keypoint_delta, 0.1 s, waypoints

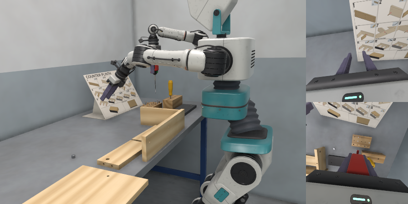R 4 153 1623, 0 100 0, 44 0 90, 42. L -288 282 1446, -59 76 27, 43 1 90, 44. Base. Camera 420, -1 21 98, 100 3 0

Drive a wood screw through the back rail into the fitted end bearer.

R503498500501499508493500490 L501500500501499501501499501 B482500500
